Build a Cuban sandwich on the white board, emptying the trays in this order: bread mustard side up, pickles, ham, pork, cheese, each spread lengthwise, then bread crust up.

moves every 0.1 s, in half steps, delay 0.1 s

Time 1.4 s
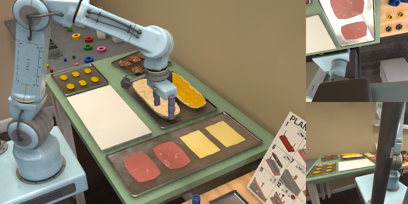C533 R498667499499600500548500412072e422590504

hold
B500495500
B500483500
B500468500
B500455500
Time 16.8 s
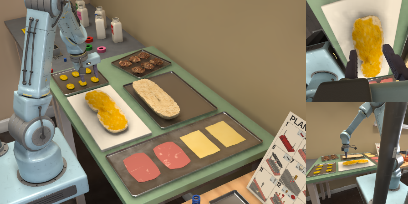C533 R426700597506600504588493547046e420593536

hold
R483508518500500500496
R465516540498500501500
R446528561498500504500
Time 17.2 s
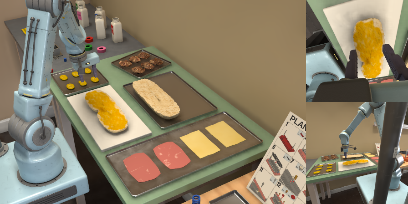C533 R422702601506600503588494547042e421595540

R436534574498498504500
R428538580498498504500
R428540580498500504500
R431546578498500504500
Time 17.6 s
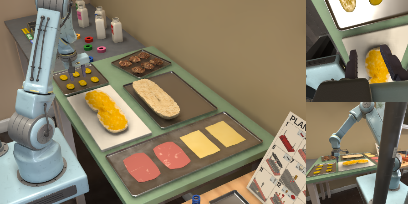C533 R408710618503600501588497548042e421604558

R438548570498498504500
R452548552498498504500
R470540533500500503500
R487522515
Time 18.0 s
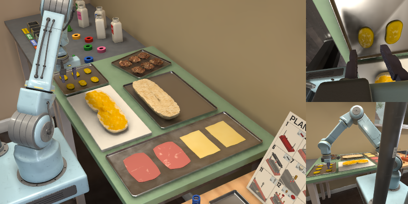C533 R397720629500600499587500549042e418614573

hold
hold
hold
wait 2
R507522500
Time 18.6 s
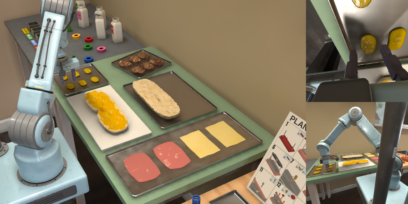C533 R396720630500600500588500548042e418614573

R512540499
R510532500
hold
hold
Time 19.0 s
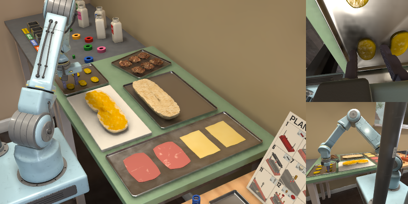C533 R398726630500600500587500548042e419617576

hold
hold
R497504500
R498510501
R500512500
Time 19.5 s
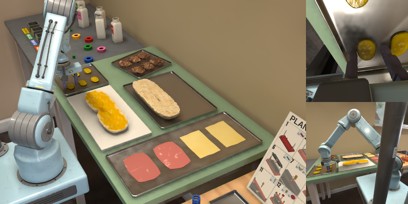C533 R398726630500600500588500548042e419617577

R502510499
R500500500
hold
hold
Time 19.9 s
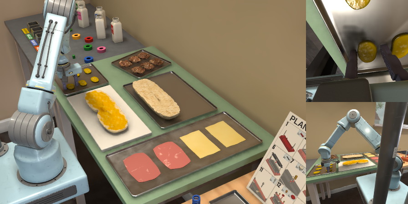C533 R398727630500600500588500548042e419617577

hold
hold
hold
R502500499500500500484
hold
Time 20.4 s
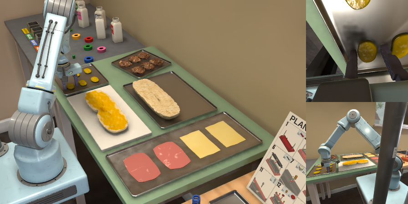C533 R398727630500600500587500548042e419618577

hold
hold
hold
hold
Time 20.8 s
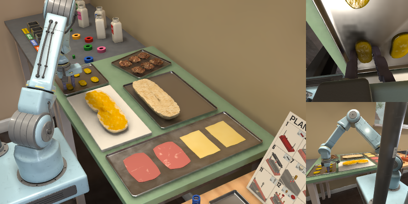C533 R398727630500600500587500548027e419617577

R504478495
R513456487
R537444466
R563448444
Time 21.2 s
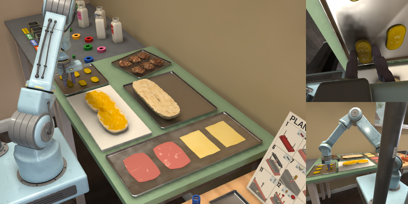C533 R402720626500600500587500548027e421612570

R579458429500502500500
R585474423
R587490423
R589500422
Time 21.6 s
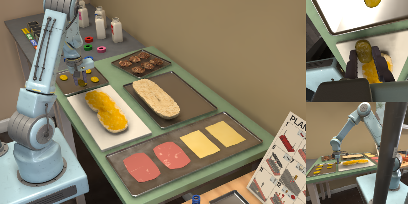C533 R420713611500600500588500548027e428604554

R576512432
R557522446500502500500
R531528471
R512528489500500500514
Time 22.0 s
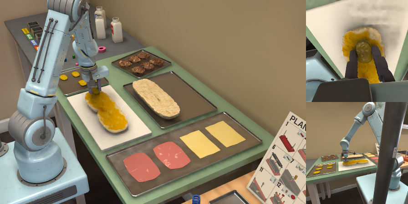C533 R432717599500600500588500547027e433602548

R502518499
hold
hold
hold
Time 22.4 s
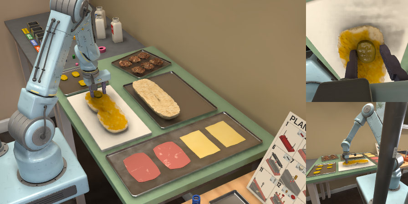C533 R433719599500600500588500547041e434603549

hold
R491484512
R479468526
R451468555
R428480583
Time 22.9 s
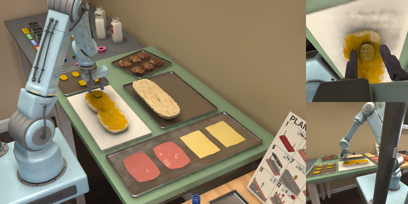C533 R428714605500600501588500547041e431603550

R411492601
R408498603498498501500
R408502603
R408508603
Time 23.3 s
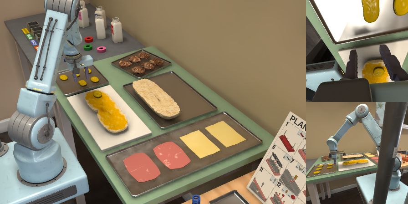C533 R408714627500600499588501548041e423610566

R408514603
R414520598
R429528579
R451530555
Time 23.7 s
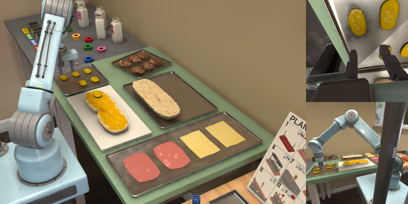C533 R390718647500600499588501548041e413622583

R478518527
R494506509
hold
R502500499
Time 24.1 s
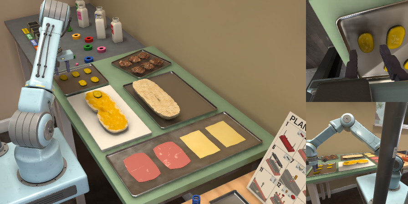C533 R386720651500600500588500548041e411626586

R502502499
R500514500
R501528502
R501532502
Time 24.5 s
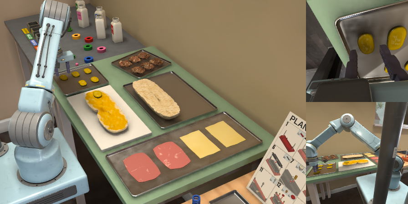C533 R387723651500600500588500548041e411627587

R500528500
R500516500
hold
hold
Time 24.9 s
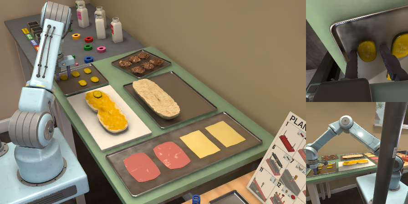C533 R387727651500600500588500548041e411629588

R500500500500500500485
hold
hold
hold
hold
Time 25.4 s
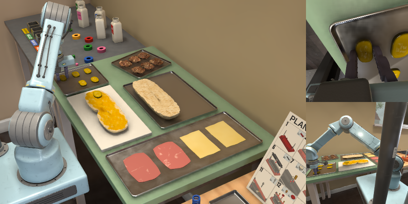C533 R387727651500600500588500548027e411629588

hold
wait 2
R506478491
R515458476
R538448448e531446449
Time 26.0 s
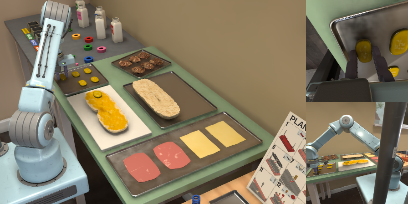C533 R388723648500600500588500548027e412625585

R557454423e542436430
R570464407e542434420
R569474399e536438419
R572484397e534444419
